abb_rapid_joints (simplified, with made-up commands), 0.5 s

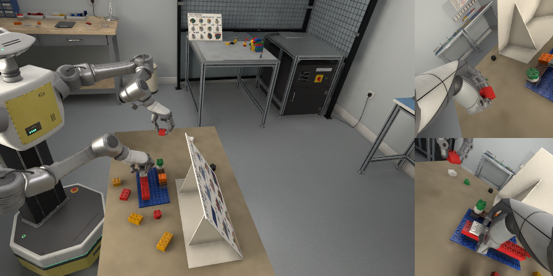R joints 78 43 -84 116 44 -54 73, 610 46 54, -1 14 -99, 83 56 6, 13, tips 16 31 122, 20 71 123, 7 48 70, -11 45 62. L joints 70 71 -66 133 54 -89 94, 601 250 143, 0 0 -100, -96 -28 0, 25, tips 15 -29 133, 26 -70 135, 7 -70 135, -11 -47 60. Torso joints 604. Base. Camera 1134 -664 884, -25 76 -59, 93 36 7
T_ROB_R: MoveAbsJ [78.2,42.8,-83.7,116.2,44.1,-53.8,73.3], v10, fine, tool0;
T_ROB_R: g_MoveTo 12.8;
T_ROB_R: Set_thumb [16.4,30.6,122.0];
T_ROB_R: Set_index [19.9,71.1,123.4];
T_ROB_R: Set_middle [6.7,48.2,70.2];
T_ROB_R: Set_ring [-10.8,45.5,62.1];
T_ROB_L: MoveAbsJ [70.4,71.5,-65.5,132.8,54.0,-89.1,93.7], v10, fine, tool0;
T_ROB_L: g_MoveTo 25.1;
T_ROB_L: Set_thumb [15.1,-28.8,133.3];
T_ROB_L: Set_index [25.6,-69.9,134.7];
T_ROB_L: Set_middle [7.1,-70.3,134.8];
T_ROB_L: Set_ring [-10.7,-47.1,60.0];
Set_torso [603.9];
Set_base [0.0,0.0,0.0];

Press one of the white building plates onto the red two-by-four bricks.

T_ROB_R: MoveAbsJ [76.6,42.0,-84.3,115.1,42.5,-53.2,73.1], v30, fine, tool0;
T_ROB_R: g_MoveTo 0.0;
T_ROB_R: Set_thumb [18.3,53.0,113.8];
T_ROB_R: Set_index [22.3,49.0,113.2];
T_ROB_R: Set_middle [6.7,48.2,68.9];
T_ROB_R: Set_ring [-10.8,46.5,60.1];
T_ROB_L: MoveAbsJ [70.5,71.3,-65.6,132.4,54.1,-89.0,93.5], v10, fine, tool0;
T_ROB_L: g_MoveTo 9.9;
T_ROB_L: Set_thumb [9.1,-69.8,115.3];
T_ROB_L: Set_index [22.5,-48.5,126.6];
T_ROB_L: Set_middle [6.0,-52.0,126.6];
T_ROB_L: Set_ring [-10.7,-46.4,60.3];
